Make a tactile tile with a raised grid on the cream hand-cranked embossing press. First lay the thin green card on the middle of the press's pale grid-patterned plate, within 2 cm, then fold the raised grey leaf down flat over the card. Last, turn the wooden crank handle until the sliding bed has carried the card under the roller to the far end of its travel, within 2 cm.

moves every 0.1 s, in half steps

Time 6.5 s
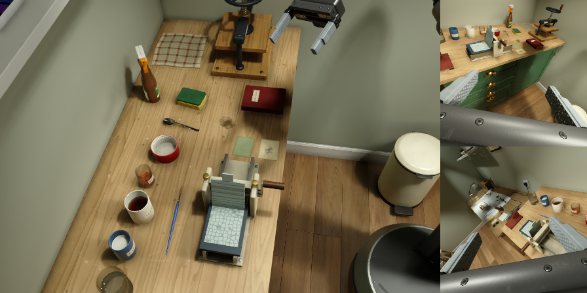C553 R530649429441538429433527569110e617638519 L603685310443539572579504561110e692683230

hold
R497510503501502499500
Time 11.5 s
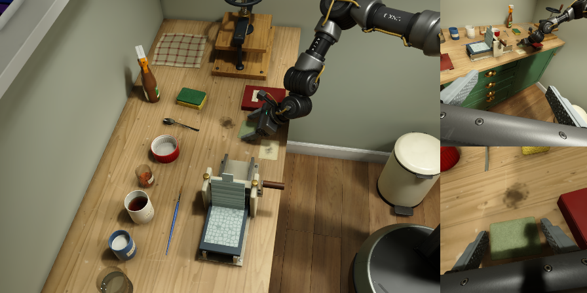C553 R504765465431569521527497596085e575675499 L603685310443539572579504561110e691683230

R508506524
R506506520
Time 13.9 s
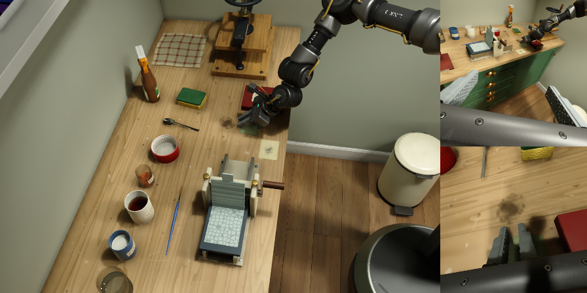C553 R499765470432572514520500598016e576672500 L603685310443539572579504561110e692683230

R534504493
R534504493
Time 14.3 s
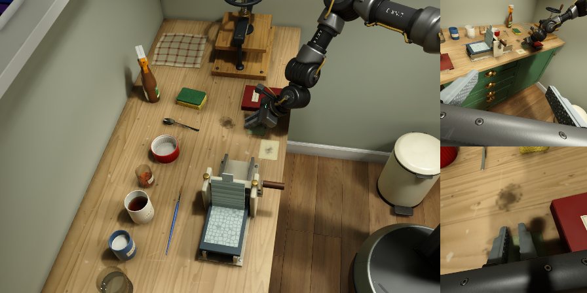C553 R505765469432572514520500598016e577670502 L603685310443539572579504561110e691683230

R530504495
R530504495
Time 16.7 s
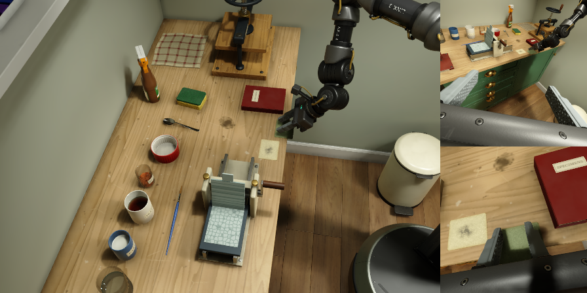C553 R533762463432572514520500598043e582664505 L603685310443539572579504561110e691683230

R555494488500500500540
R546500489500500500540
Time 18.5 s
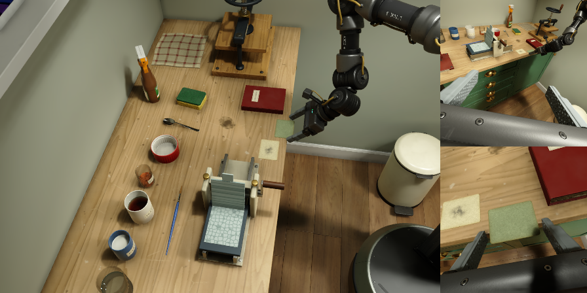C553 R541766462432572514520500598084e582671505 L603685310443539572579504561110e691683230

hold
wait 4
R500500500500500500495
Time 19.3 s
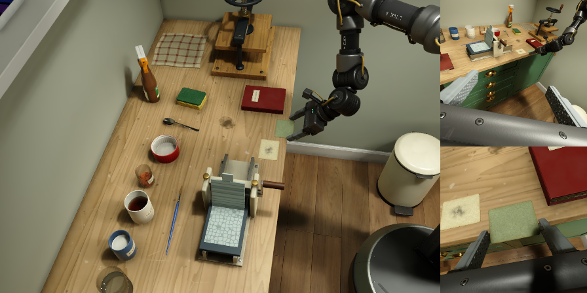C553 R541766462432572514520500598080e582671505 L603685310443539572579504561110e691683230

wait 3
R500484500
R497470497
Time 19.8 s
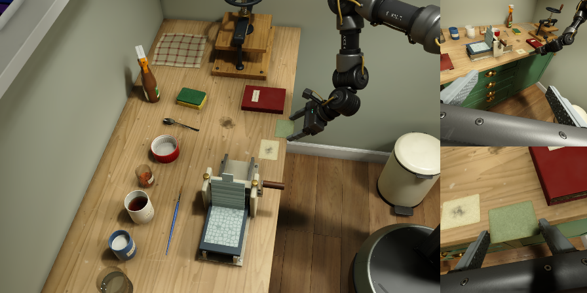C553 R541766462432572514520500598080e582670505 L603685310443539572579504561110e691683230

R478454488499496504500
R460448476497490509500
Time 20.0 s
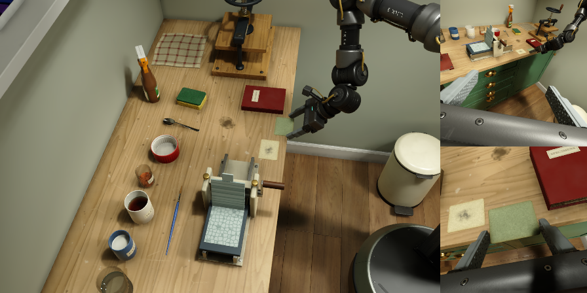C553 R539762461431571513519500598080e582666506 L603685310443539572579504561110e691683230

R438436458496486513500
R428428446496484513500
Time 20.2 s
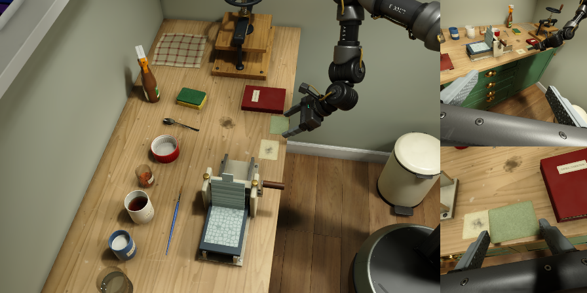C553 R534756458428569509515502599080e582663506 L603685310443539572579504561110e691683230

R423422436495482511500
R426420430496480510500
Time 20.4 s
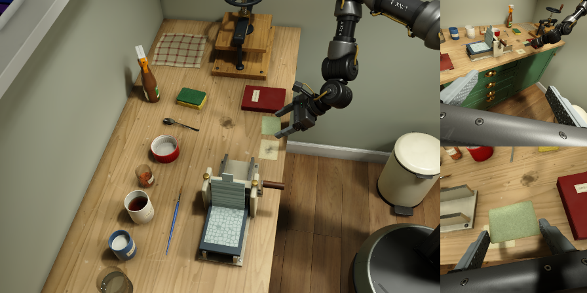C553 R526748452425566504509504600080e582661506 L603685310443539572579504561110e691683230

R430422429496480510500
R431422424496480510500
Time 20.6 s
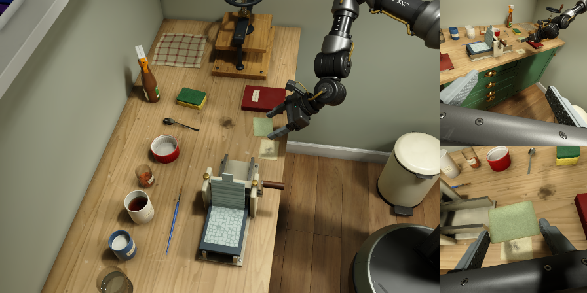C553 R519740444422563498502506600080e581660505 L603685310443539572579504561110e691683230

R435426423496480507500
R437428418497480506500
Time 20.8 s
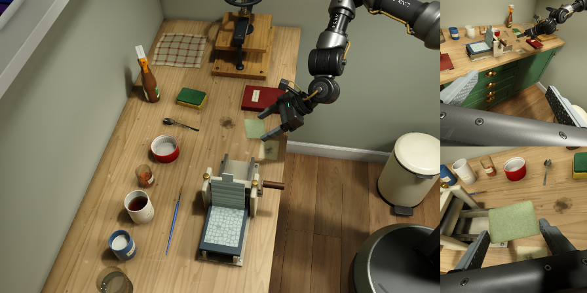C553 R512733437421561491495507600080e580662504 L603685310443539572579504561110e691683230

R438430417497482506500
R439432413497484506500e453536456
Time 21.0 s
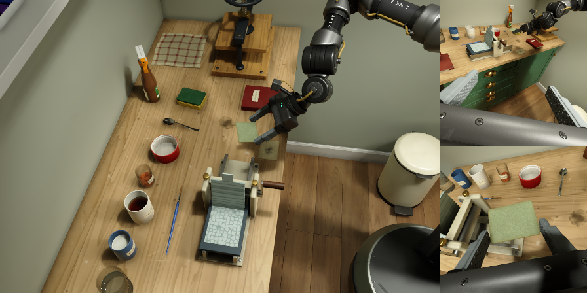C553 R506726429421559486488508599080e576665501 L603685310443539572579504561110e691683230

R441434411496484504500
R442436407497484503500
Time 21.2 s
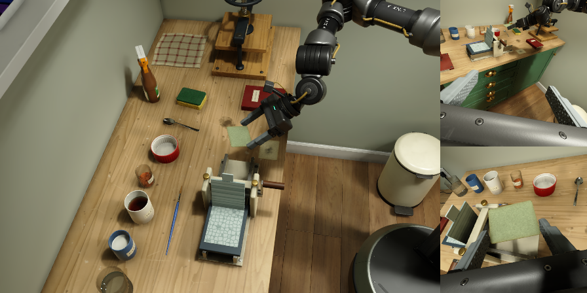C553 R500719420420557481483509598080e571668496 L603685310443539572579504561110e691683230

R446442405499484501500
R446444400499486501500
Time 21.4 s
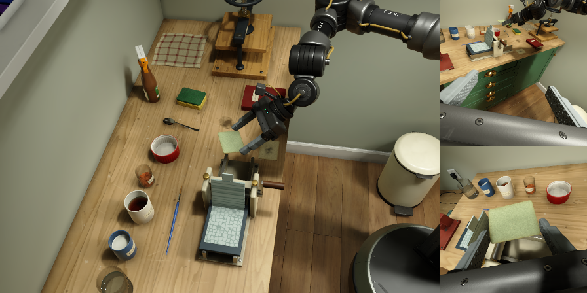C553 R495714411421557476477509597080e566672490 L603685310443539572579504561110e691683230

R447450398500490500500
R450458395501492499500
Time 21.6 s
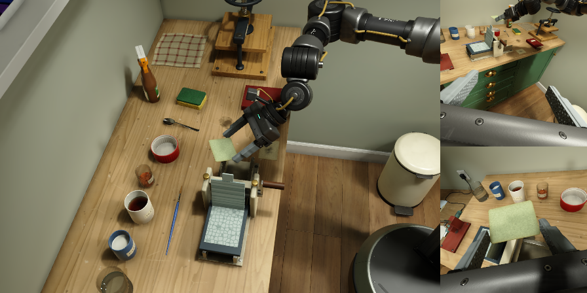C553 R490709401422557473474510596080e559674481 L603685310443539572579504561110e691683230

R456472390504496498500
R461488387504502496500
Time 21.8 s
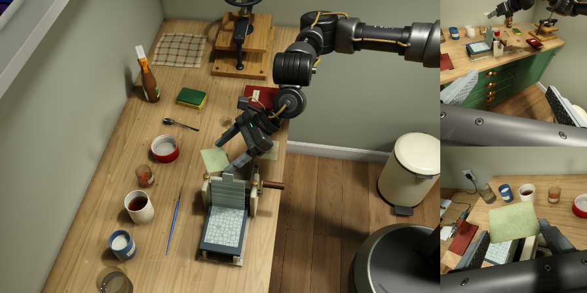C553 R485705391423558472472509596080e553676470 L603685310443539572579504561110e691683230

R473514389507512493500
R484540397508520488500
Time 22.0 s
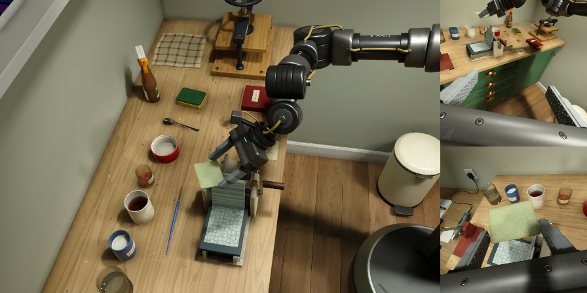C553 R482706380424560475475508596080e548677456 L603685310443539572579504561110e691683230

R502570416509528484500e470500354
R515590437509534481500e480488366
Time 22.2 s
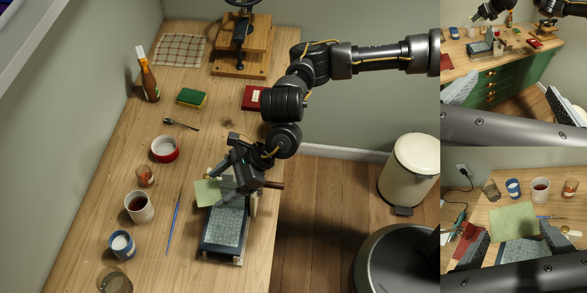C553 R481712370426565483483506598080e545678442 L603685310443539572579504561110e691683230

R526602461509538481500e488482382
R533604476508538483500e497486393
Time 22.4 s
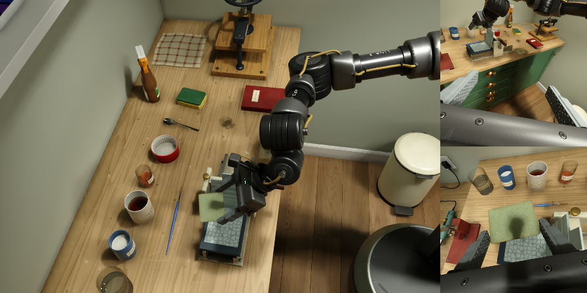C553 R484722366429570495496503600080e543676430 L603685309443539572579504561110e691683230

R534598490504536484500e503494412
R532584495502530486500e505498431
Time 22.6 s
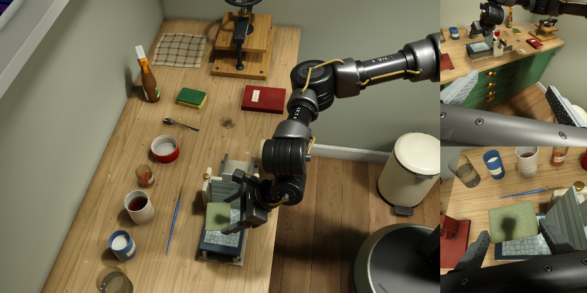C553 R487732364432574505508501600080e544675421 L603685310443539572579504561110e692683230

R524564501501522490500e507502449
R516540501501514493500e505502469
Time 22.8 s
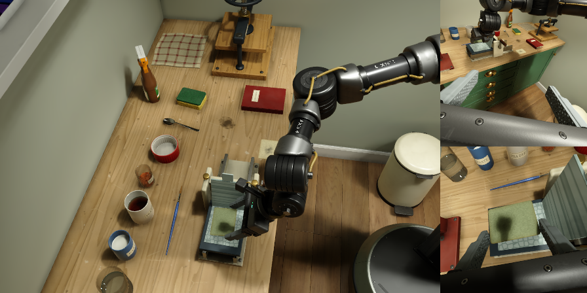C553 R490739364436576511517500599080e544675415 L603685310443539572579504561110e691683230

R507520501e502500486
hold
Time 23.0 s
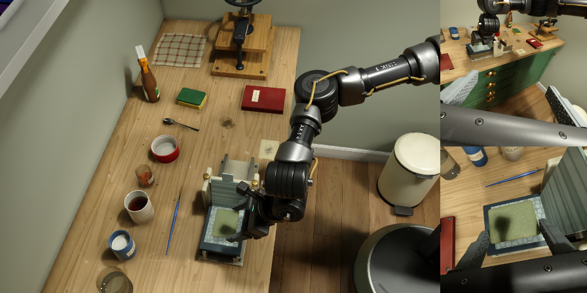C553 R490741364437577513520500598080e545675413 L603685310443539572579504561110e691683230

hold
hold
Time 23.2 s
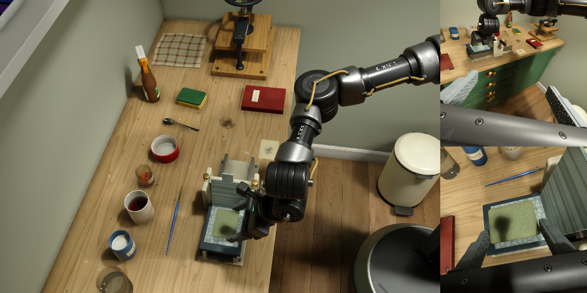C553 R490741364437577513520500598080e545675413 L603685310443539572579504561110e692683230

R497510503e499500504
R495522509e499496504
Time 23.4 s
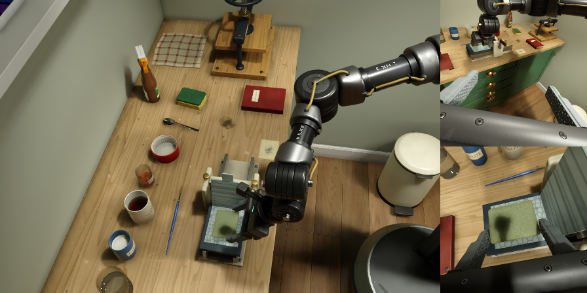C553 R490743365438577513520500598080e545675413 L603685310443539572579504561110e692683230

R492532512e499502507
R493532510
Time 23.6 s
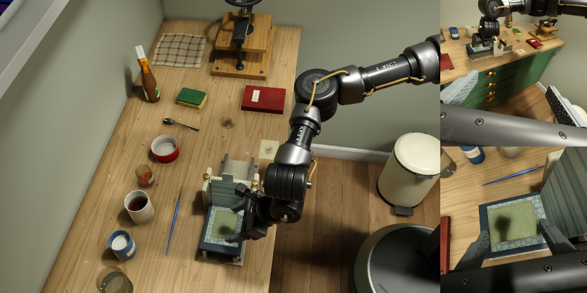C553 R489746366437577513520500598080e544675414 L603685310443539572579504561110e692683230

R496530507
R497520503500500500506
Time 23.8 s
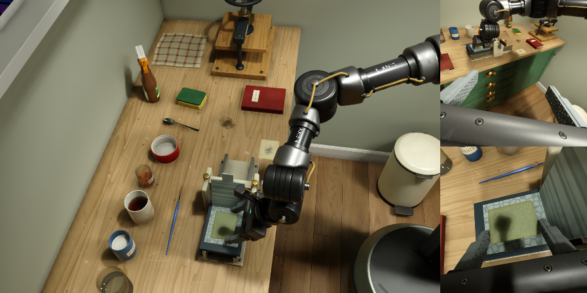C553 R489748366438577513520500598080e545677414 L603685310443539572579504561110e692683230

hold
hold
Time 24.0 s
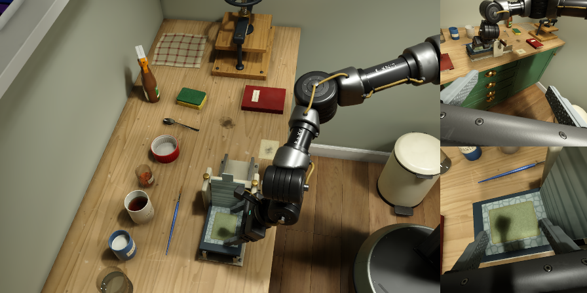C553 R489749366438577513520500598086e545677414 L603685310443539572579504561110e691683230

R503500500
hold
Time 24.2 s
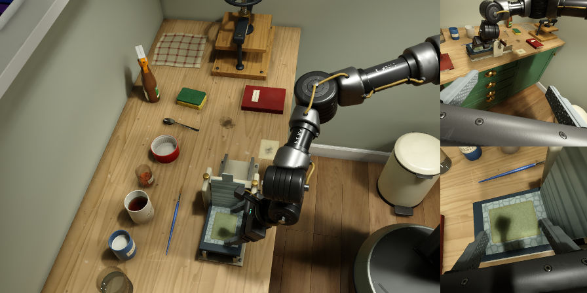C553 R489749366438577513520500598086e545677414 L603685310443539572579504561110e691683230

hold
hold
R500484500
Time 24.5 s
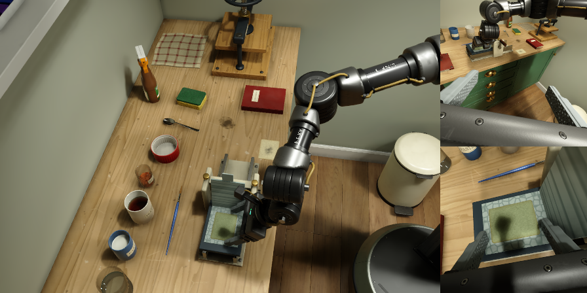C553 R489749366438577513520500598086e545677414 L603685310443539572579504561110e691683230

R499468499500498500500
R497450486499486501500
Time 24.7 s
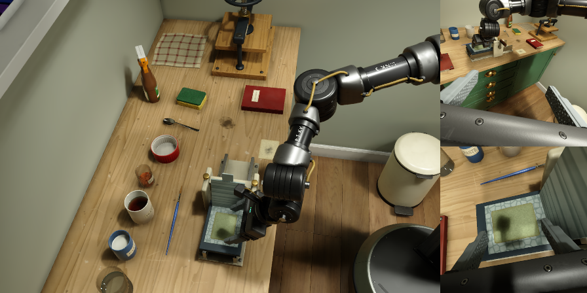C553 R489745366437577512518500598086e544676415 L603685310443539572579504561110e691683230

R495444476499474504500
R493438469499464507500
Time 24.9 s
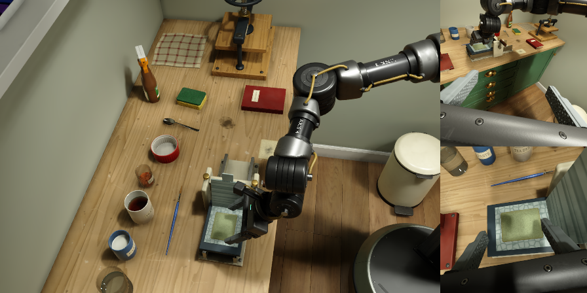C553 R488740363435576505508500600086e544673417 L603685310443539572579504561110e691683230

R493434469497460509500
R494434475497458509500
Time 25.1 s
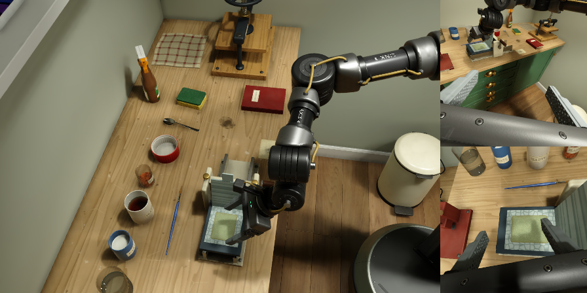C553 R488733360433574495494501600086e543670422 L603685310443539572579504561110e691683230

R494436480497458509497
R497438486496458507500
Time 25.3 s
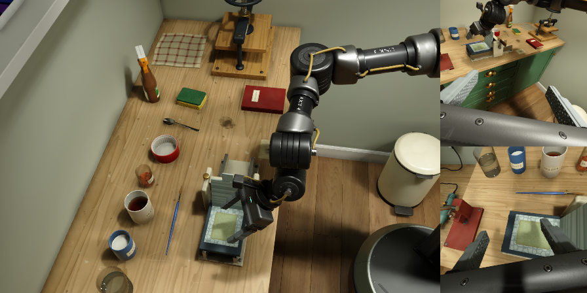C553 R487727358432572485480501598083e542667428 L603685310443539572579504561110e691683230

R497438492496458507495
R499442499496458507500
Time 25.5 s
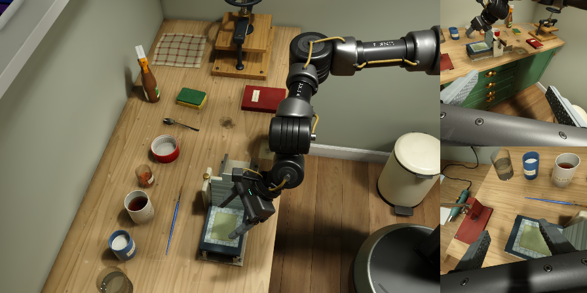C553 R487721357434570475466502594079e542664434 L603685310443539572579504561110e692683230

R499446507497458506495
R500450514496458504500
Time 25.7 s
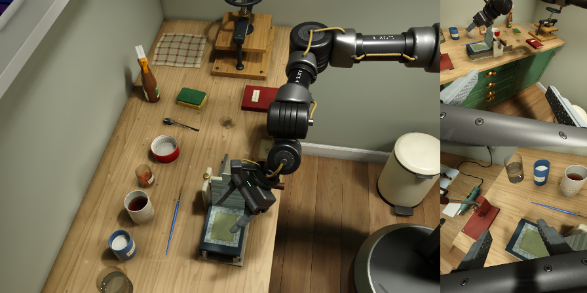C553 R487716358436569465453502588074e543662442 L603685310443539572579504561110e692683230

R502454524496458504495
R502460532496458507500
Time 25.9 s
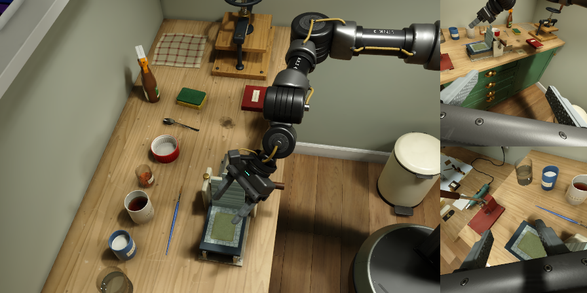C553 R487712361441567455441502581069e544661450 L603685310443539572579504561110e692683230

R504464542496458507495
R506474552497458506500
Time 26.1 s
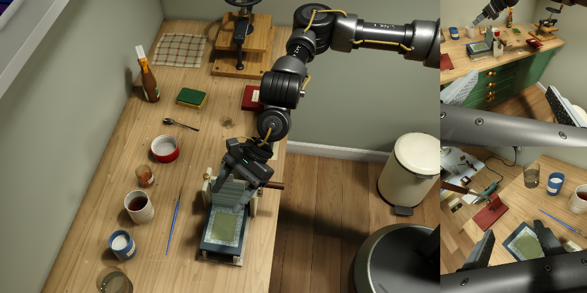C553 R488708365446565447430501572064e547661458 L603685310443539572579504561110e692683230

R506480561497458503493
R506492569497458503500
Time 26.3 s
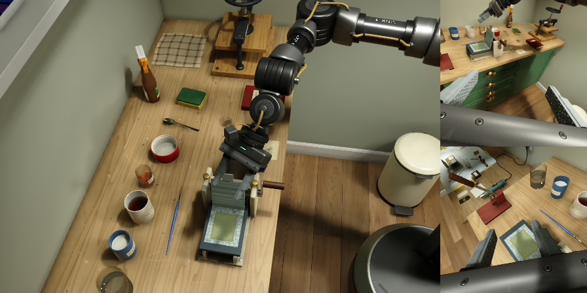C553 R488707371454565439421501561057e550661466 L603685310443539572579504561110e692683230

R507500575499458501493
R507514578500456503500
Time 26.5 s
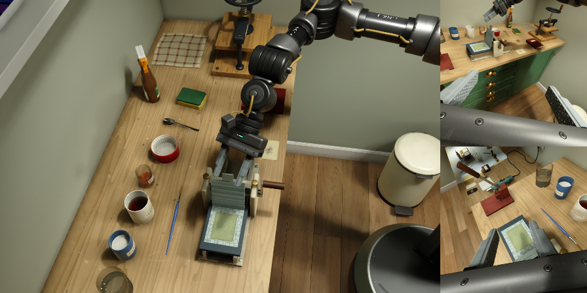C553 R489707379463564433413500549050e553661473 L603685310443539572579504561110e692683230

R506522572501456501500
R506534561503460500500
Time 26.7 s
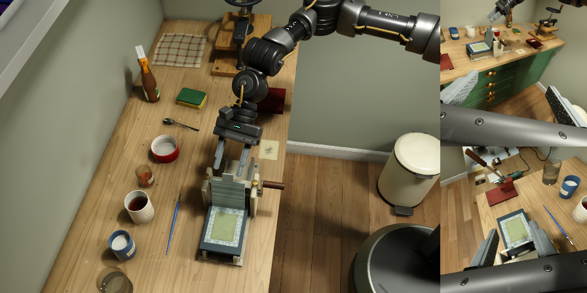C553 R489709386472564428407499536050e555661477 L603685310443539572579504561110e692683230

R504540545501462499500
R502540518501472499500
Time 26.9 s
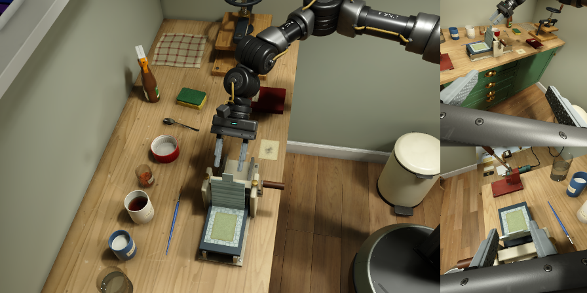C553 R490714390482564426403500524050e555662477 L603685310443539572579504561110e692683230

R498534496501484499500e489504476
R498526479e489502476
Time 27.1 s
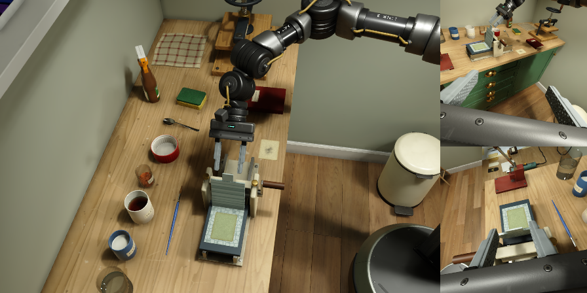C553 R489717389485565425402500520050e554662475 L603685310443539572579504561110e692683230

R496522477e491502480
R499512483
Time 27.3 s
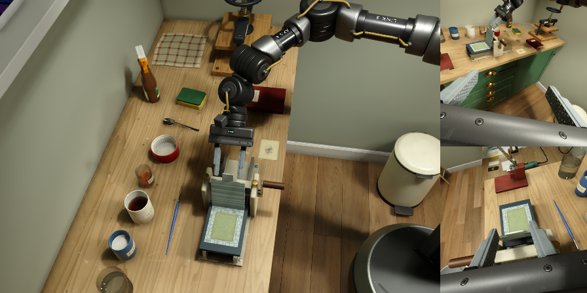C553 R489719387485565425402500520050e553663473 L603685310443539572579504561110e692683230

hold
hold
